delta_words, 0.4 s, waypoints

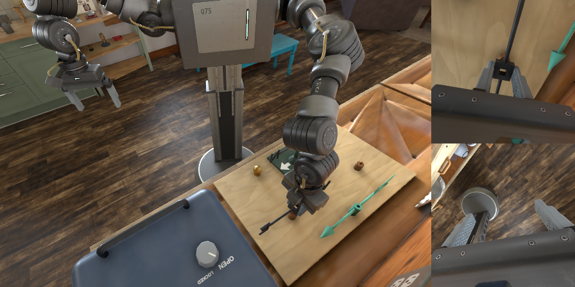R -400 377 536, 0 100 0, -100 0 -5, 110. L 196 598 277, 0 100 0, 52 0 -86, 32. Camera 679, -5 74 67, 100 7 0

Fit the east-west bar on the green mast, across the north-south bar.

R right 1 up 1 away 1 tipaway 0 L right 16 up 96 away 55 cw 23 close 32
